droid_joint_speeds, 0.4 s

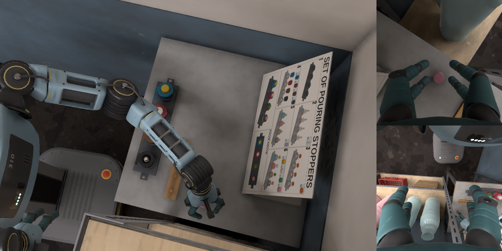R joints 107 42 -54 132 -46 113 -166, 234 -135 348, 0 0 -100, 0 100 0, 112, tips 19 -66 131, 19 66 131, -19 66 131, -19 -66 131. L joints 60 12 -56 63 -118 75 -114, 611 15 53, 20 -37 -91, -89 -47 0, 37, tips 19 26 131, 19 -26 131, -19 -26 131, -19 27 131. Torso joints 685. Base. Camera 573 -37 1295, -5 24 -97, 99 16 -1

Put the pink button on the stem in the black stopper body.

[0.00, 0.00, 0.00, 0.00, 0.00, 0.00, 0.00, 0.00, 0.000, 0.000, 0.000, 0.000, 0.000, 0.000, 0.000, 0.000, 0.000, 0.000, 0.000, 0.000, 0.00, 0.01, 0.00, 0.01, 0.00, 0.00, 0.00, 0.67, 0.000, 0.000, 0.000, 0.000, 0.000, 0.000, 0.000, 0.000, 0.000, 0.000, 0.000, 0.000, 0.000, 0.000, 0.000, 0.000]
